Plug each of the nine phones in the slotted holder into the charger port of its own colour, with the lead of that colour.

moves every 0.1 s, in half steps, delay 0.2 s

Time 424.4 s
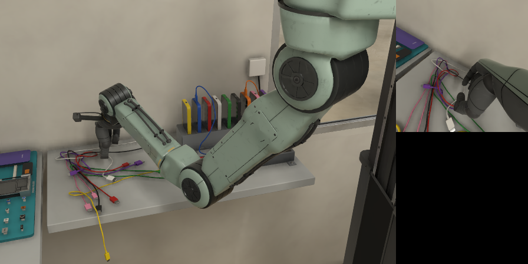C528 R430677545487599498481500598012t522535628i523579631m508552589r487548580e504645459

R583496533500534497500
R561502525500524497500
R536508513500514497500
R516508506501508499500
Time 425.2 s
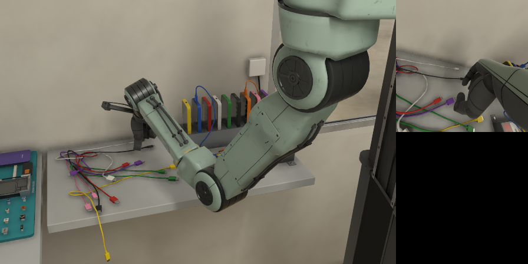C528 R454676554488599502515500599012t522535628i523579631m508552589r487548580e512649460

R499500501500494500500t500503500i500496500
R497502500500484500500t500502499i500497499
R494506500500474500500t501511496i502489495m500500498r500501497
R493508502500464500500t500501500i500498500m500500501r500501500
R490510502499452501500t500501500i500497500m500500501r500500499
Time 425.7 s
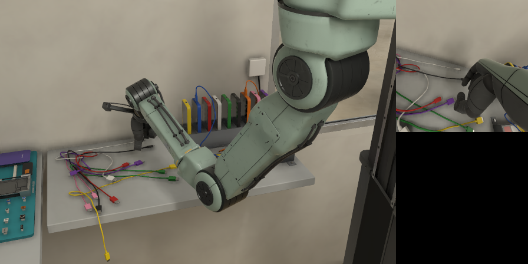C528 R454677554488599501509500600009t522536628i523576630m508552589r487548580e513649460

R487514502499442501500t501508497i502492497m500500498r500500498
R486514504500438500500t500499501i500502501m500500501r500500501
R486512504501440501500i499504502m500500501
R487510502500448503500t499494503
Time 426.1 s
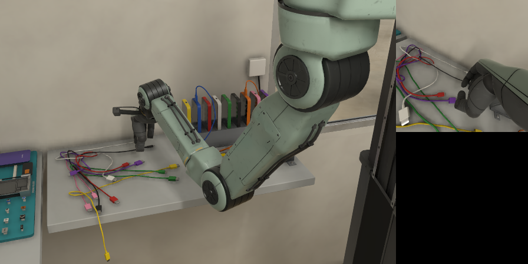C528 R451679555489599496474500596001t523541627i525570629m508552589r487549578e516649461

R490510502499458501500
R493506502499470501500
R494502500499482501500
R499502499500492500500
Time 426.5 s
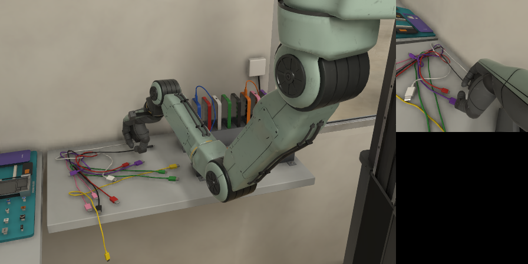C528 R449682555491599492438500578005t522539629i524574631m508552590r487549580e518647467

hold
hold
hold
R492506491
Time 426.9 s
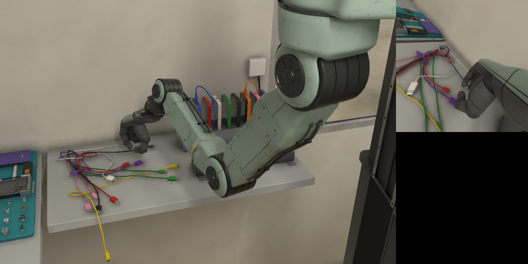C528 R448682555492599492431500573005t522538629i524574631m508552590r487549580e518646469

R480512480
R470518468
R465522461
R468524464500502500500
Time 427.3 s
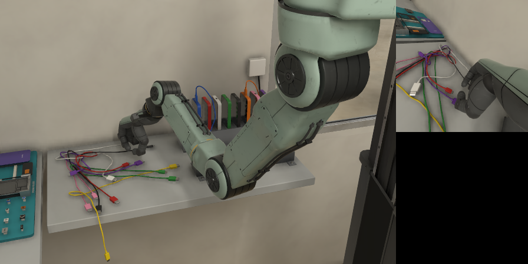C528 R446683553491599491431500573005t522538629i524574631m508552590r487549580e518647467

R473524470
R486522485
R494516498
R495510506
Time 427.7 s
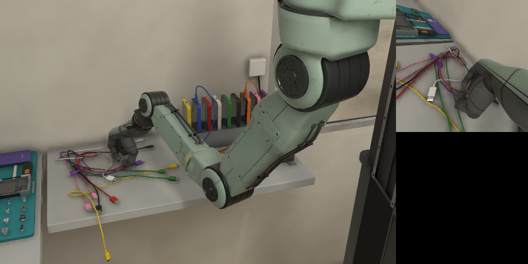C528 R439689545492599492432501573005t522538629i524574631m508552590r487549580e516649462

R491506510
R488506513
R489508512
R495506506
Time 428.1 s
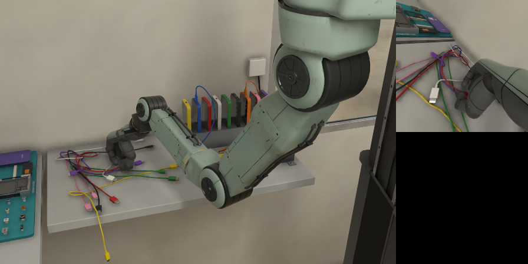C528 R437691546491599491432500573005t522538629i524574631m508552590r487549580e515648463

hold
R499506501
Rt500501501
hold
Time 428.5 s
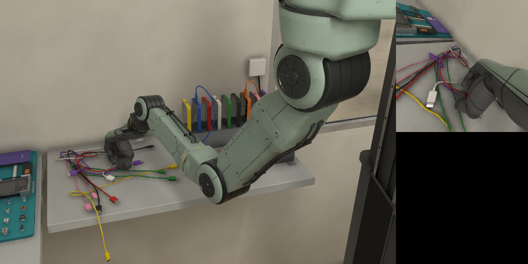C528 R436692548491599491432501573006t522538628i524574631m508552590r487549580e514647464

Ri500498500
Rt500501500i501495500
Rt500500501
Rt500499500i501495500
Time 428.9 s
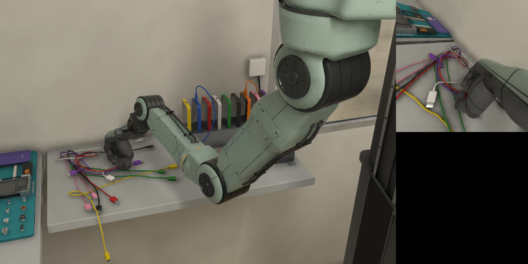C528 R436692548491599491432500573006t522538629i524574631m508552590r487549580e514647464

Ri500495500
Ri500495500
Ri500495500
Ri501495500
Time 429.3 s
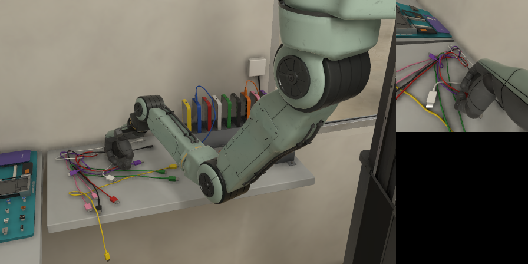C528 R436692548491599491432500573003t522537628i525568631m508552590r487549580e514647464

Ri501495499
Rt500500501i500499500
Rt501508498i501493496m500500498r500500498
Rt500501501i500498499m499500500r500499500
